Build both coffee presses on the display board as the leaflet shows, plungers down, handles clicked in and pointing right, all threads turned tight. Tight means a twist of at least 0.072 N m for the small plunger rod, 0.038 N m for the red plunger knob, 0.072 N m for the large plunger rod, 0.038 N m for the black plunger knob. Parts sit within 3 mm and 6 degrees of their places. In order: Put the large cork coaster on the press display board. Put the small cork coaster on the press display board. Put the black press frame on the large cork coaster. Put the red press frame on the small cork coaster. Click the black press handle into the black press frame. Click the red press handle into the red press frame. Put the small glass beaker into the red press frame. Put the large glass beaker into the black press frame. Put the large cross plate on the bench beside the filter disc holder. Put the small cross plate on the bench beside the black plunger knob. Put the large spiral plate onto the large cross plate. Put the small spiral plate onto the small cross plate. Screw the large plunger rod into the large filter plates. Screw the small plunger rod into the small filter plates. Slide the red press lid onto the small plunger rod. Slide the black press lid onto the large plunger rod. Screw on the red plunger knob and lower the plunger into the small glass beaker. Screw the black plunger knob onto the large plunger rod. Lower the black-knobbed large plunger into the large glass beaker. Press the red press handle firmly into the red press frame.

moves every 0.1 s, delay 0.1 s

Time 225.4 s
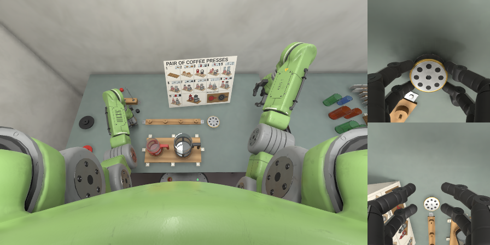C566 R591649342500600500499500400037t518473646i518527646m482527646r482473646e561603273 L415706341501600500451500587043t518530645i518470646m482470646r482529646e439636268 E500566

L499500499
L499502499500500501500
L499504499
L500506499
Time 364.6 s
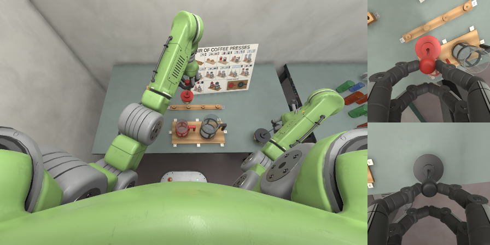C566 R615666309500600500600500491017t519485645i518518646m482504641r482495640e561631262 L500631351500600500589500455017t519514646i518481646m482495642r482504642e466592288 E500566

Li497550464r500465472 B435462500
Li497550464 B437463500
Li497550464 B440465500
Li497550464r500464472 B443467500
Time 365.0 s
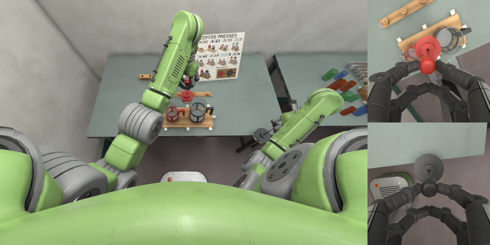C566 R615666309500600500600500491017t519485645i518518646m482504641r482495640e561631262 L500631351500600500589500455017t519514646i518481646m482495642r482504642e466592288 E500566

Li497551464 B447469500
Li496551464 B451471500
Li496550464 B456474501
L498500500i496550464 B462478501
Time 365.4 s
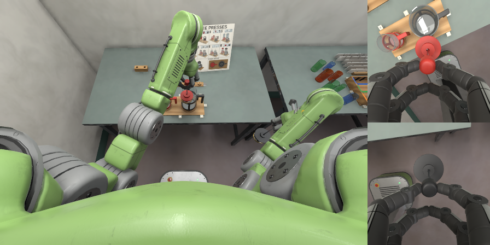C566 R615666309500600500600500491017t519485645i518518646m482504641r482495640e561631262 L500631352500600501589500455017t519514646i518481646m482495642r482504642e466592288 E500566

Li496550464 B468482500
Li496550464 B475485500
Li496550464 B481489500
Li496550464 B489493500
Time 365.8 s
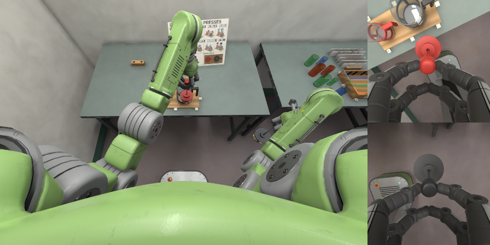C566 R614666310500600501600500491017t519485645i518518646m482504641r482495640e562631261 L500631352500600501589500455017t519514646i518481646m482495642r482504642e466592287 E500566

R499499501 Li496550464
Li496550464
Li496550464
Li496550464
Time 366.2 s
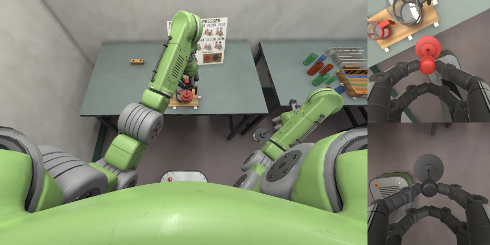C566 R615666309500600500600500491017t519485645i518518646m482504641r482495640e563631259 L500632351500600500589500455017t519514646i518481646m482495642r482504642e467592285 E500566

Li496550464
Rt499537476i501447456 Li496550464
Li496550464
Li496550464
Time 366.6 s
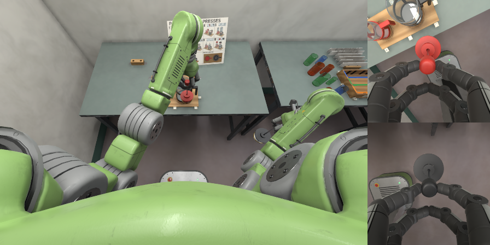C566 R615666309500600500600500491017t518485645i518518646m482504641r482495640e563631258 L500631351500600500589500455017t519514646i518481646m482495642r482504642e468592284 E500566

Li496550464
Li496550464
Li496550464
Li496551464
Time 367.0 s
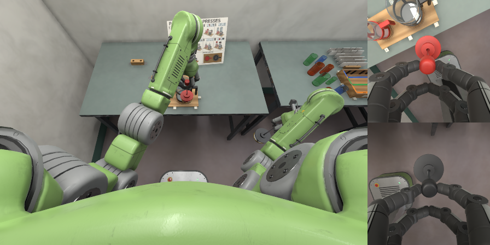C566 R615666309500600500600500491017t518485645i518518646m482504641r482495640e563631258 L500632351500600500589500455017t519514646i518481646m482495642r482504642e468592284 E500566

Li496551464
Li496550464
Li496550464
Li496550464
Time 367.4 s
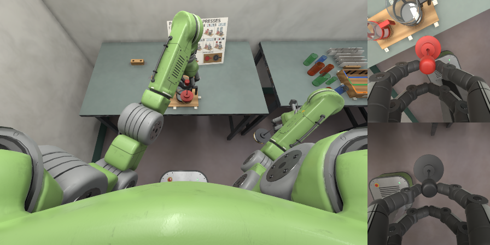C566 R615666309500600500600500491017t518485645i518518646m482504641r482495640e563631258 L500631351500600500589500455017t519514646i518481646m482495642r482504642e468592284 E500566

Li496550464
Li496551464
Li496551464
Li496550464
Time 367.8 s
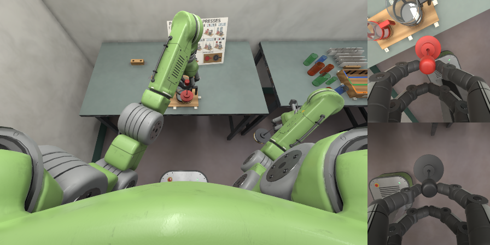C566 R615666309500600500600500491017t518485645i518518646m482504641r482495640e563631258 L500632351500600500589500455017t519514646i518481646m482495642r482504642e468592284 E500566

L499499498i496550464
Li496550464
Li496551464
Li495551464
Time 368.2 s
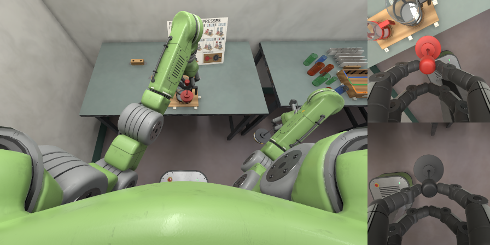C566 R615666309500600500600500491017t518485645i518518646m482504641r482495640e563631258 L500632351500600500589500455017t519514646i518481646m482495642r482504642e468592284 E500566

Li495551464
L498499499i495550464
L493500502500492500500i495550464
L487501507500482500500i495550464e496497504
L480503512500472500500i495551464e493496507
L475504515500465500500i495551464e492500510
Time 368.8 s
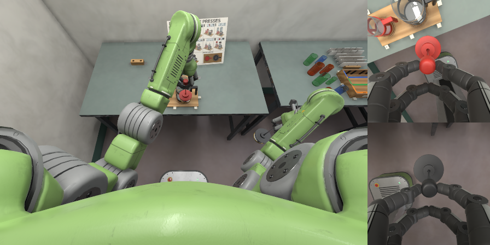C566 R615666309500600500600500491017t518485645i518518646m482504641r482495640e563631258 L498632353500600500594500466017t519514646i518481646m482495642r482504642e467592285 E500566

L472505517500461500500i495551464e492506512
L472504518501460500500i495550464
L473505517501460500500i495550464
L473504517501460500500i495550464
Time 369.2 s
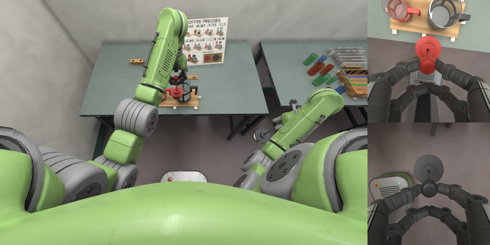C566 R615665309500600500600500491017t518485645i518518646m482504641r482495640e563631258 L488634360500600500598500518017t519514646i518481646m482495642r482504642e463593289 E500566

L473504517500460500500i495551464e491502514
L472504517500460500500i495551464e491500515
L473505517500461500500i495551464
L473505517501460500500i495551463
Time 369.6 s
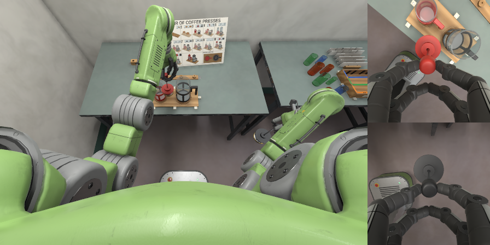C566 R615665309500600500600500491017t518485645i518518646m482504641r482495640e563631258 L477636367500600500573500568017t519514646i518481646m482495642r482504642e460594295 E500566

L473504517501460501500i495550463
L473504517501461501500i495550464
L476503514500466500500i495551464
L481502510500473500500i495551464
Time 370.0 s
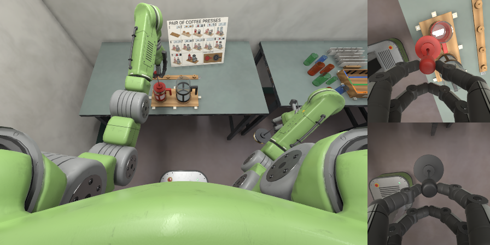C566 R615665309500600500600500491017t518485645i518518646m482504641r482495640e564631258 L467638375500600500525500597017t519514646i518481646m482495642r482504642e456597301 E500566

L488501505501484500500i495551463
Li495551463
L499499499i495550463
Lt500465479i495550464
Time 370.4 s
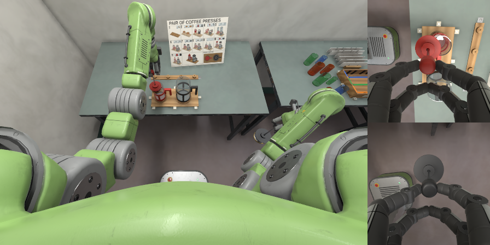C566 R615665308500600500600500491017t518485645i518518646m482504641r482495640e564631258 L462639378500600500500500600017t519514646i518481646m482495642r482504642e454598304 E500566

Li495551464
R499499499 Li495551463
Li495550463
L499499501502500500500i495550464
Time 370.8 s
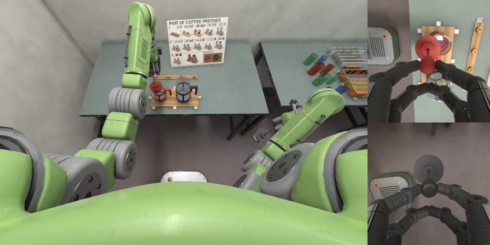C566 R615665309500600500600500491017t518485645i518518646m482504641r482495640e563631258 L462639379500600500500500600017t519514646i518481646m482495642r482504642e454598304 E500566

Rt501537476i499447456 L499500504506500500500i495550464m500535474r500465473
Ri499447456 L499501507510500500500i495550464
Ri499447456 L498502509512500499500i495550464
Ri499447456 L498503507511500499500i495550464
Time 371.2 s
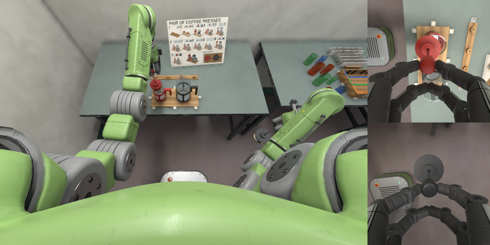C566 R615665308500600500600500491017t518485645i518518646m482504641r482495640e563631258 L462640381500600508500492600017t519514646i518481646m482495642r482504642e454601302 E500566

Ri499447456 L498506501508500500500i494550464
Ri499447456 L499507498505500500500i494550464
Ri499447456 L499508498i494550464
Ri499447456 L499508498i494550464
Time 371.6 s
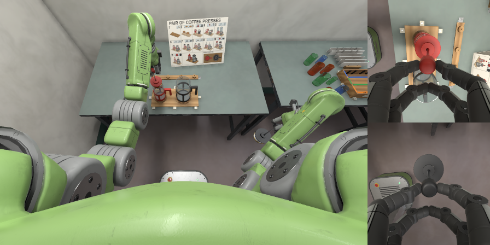C566 R615665309500600500600500491017t519485645i518518646m482504641r482495640e564631258 L461642383501598519500481598017t519514646i518481646m482495642r482504642e453608299 E500566

Ri499447456 L499506499i494550464
Ri499447456 L499504498i494550464
Ri499447456 L499503497i494550464
Ri499447456 L499503495t500466479i494550464
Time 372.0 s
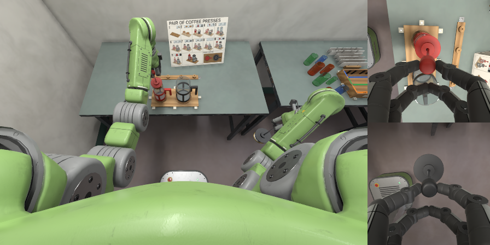C566 R615665309500600500600500491017t519485645i518518646m482504641r482495640e564631258 L461645383501598520500480598017t519514646i518481646m482495642r482504642e453609298 E500566

L499503495i494550464
L499503496i494550464
L499504498t500465479i494550464
L499504503497500500500i494550464r500465472
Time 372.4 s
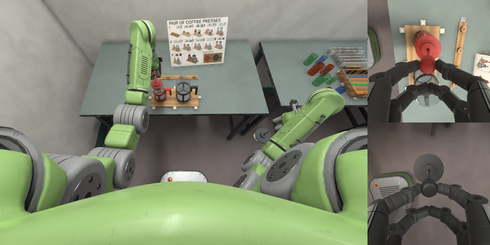C566 R615665309500600500600500491017t519485645i518518646m482504641r482495640e564631258 L461647382501598520500480598017t520514646i518481646m482495642r482504642e453611297 E500566

L499503509492500500500i495550464m500535473
L499501514490500500500t499465479i495550464
L499502514490500500500i495550464m500535474
L499502513491500500500i495550464
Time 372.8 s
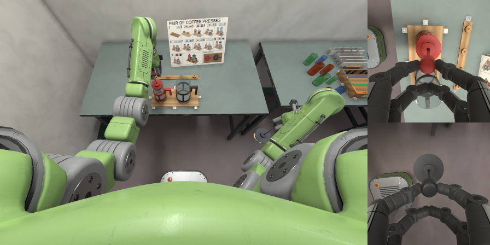C566 R615665309500600500600500491017t519485645i518518646m482504641r482495640e564631258 L461648385501599511500489599017t520514646i518481646m482495642r482504642e453605304 E500566

L499501510492500500500i495550464r500465473
L499500505495500500500i495550464
Li495550464
L499499498500500500500i495550464
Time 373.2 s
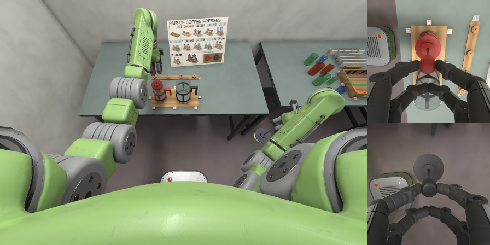C566 R615665308500600500600500491017t519485645i518518646m482504641r482495640e563631258 L461650389500600499500501600017t520514646i518481646m482495642r482504642e454595313 E500566

L499498498i495550464
Li495550464
Lt499466479i495550464
L499499499i495550464
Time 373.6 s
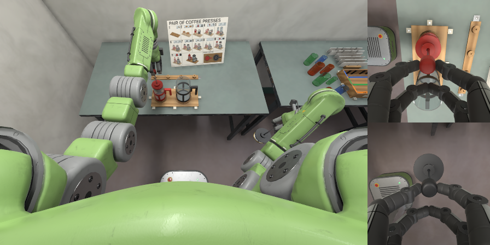C566 R615665308500600500600500491017t519485645i518518646m482504641r482495640e563631258 L461650389500600499500501600017t520514646i518481646m482495642r482504642e454595313 E500566

L499502499i495550464
L499507500t500465479i495550464
L499512500501500499500i495550463m500535473r500465472
L498514499i495550463
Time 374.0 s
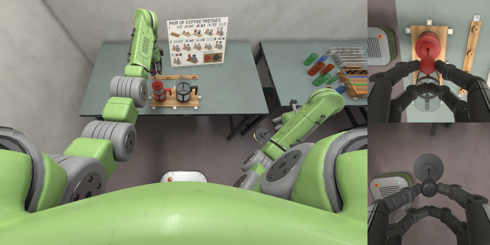C566 R615665308500600500600500491017t519485645i518518646m482504641r482495640e563631258 L461651390500600499500501600017t519514646i518481646m482495642r482504642e454595313 E500566

L498516497i495550464
L499515497i495550464m500535474
L500515497i495550464
L501514498i495550464
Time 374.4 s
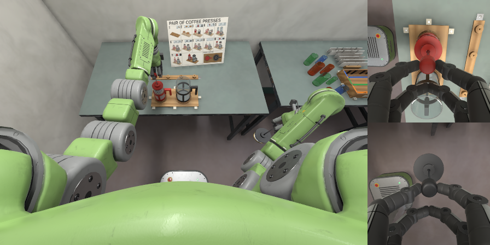C566 R615665308500600500600500491017t519485645i518518646m482504641r482495640e564631258 L461658390501600499500501600017t520514646i518481646m482495642r482504642e454599313 E500566

L500515500i495550464r500465473
L499515500i495550464
L498515499i495550464
L497514498i495550464
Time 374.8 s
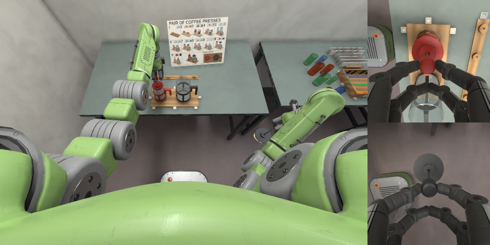C566 R615665308500600500600500491017t519485645i518518646m482504641r482495640e563631258 L462664390501600499500501600017t520514646i518481646m482495642r482504642e454600313 E500566

L497513498i495550464
L499512498i495550464
L500509498i495550464
L500506498i495550464
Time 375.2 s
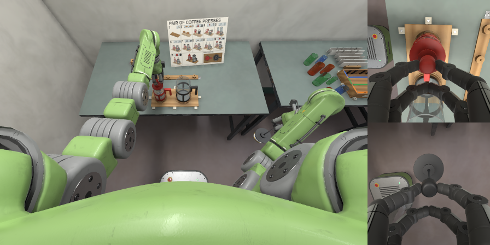C566 R615665308500600500600500491017t519485645i518518646m482504641r482495640e564631258 L461670390501600499500501600017t520514646i518481646m482495642r482504642e454601313 E500566

Li495550464
L499500498i495550464
Li495550464
L499500498i495550464
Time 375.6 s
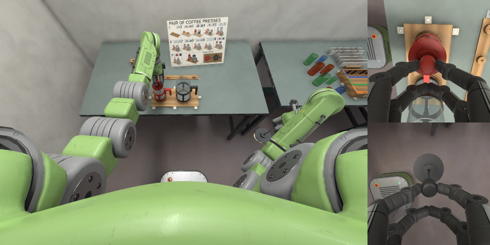C566 R615665308500600500600500491017t519485645i518518646m482504641r482495640e563631258 L461672390501600499500501600017t520514646i518481646m482495642r482504642e454601313 E500566

Li495550464
Li495550464
Lt500480491i497532485m500521488r500478487
Lt500498499i500504499m500502499r500497499
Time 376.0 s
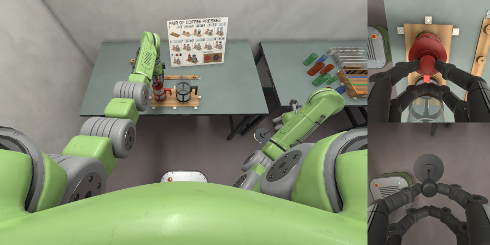C566 R615665309500600500600500491017t519485645i518518646m482504641r482495640e563631258 L461672390501600500500500600017t520514646i518481646m482495642r482504643e454601313 E500566

Lt500501500i500499500m500499500r500501500
Lt500501500i500499500r500501500
Lt500501500i500499500m500499500r500501500
Lt500502500i500499500m500499500r500502500
Lt499508499i500493499m500489501r500512501
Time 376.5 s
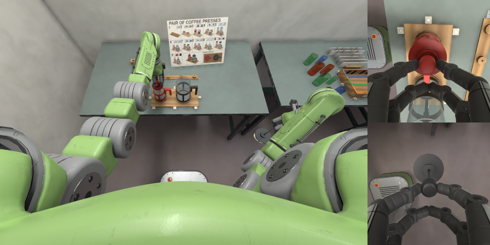C566 R615665309500600500600500491017t519485645i518518646m482504641r482495640e563631258 L461672390501600499500501600023t520517647i518478647m482492643r482507644e454601313 E500566

Lt499511499i500490499m500484502r500517502
Lt499507500i500493500m500485503r500516502
Li500499500m500490502
Li500503500r500505501
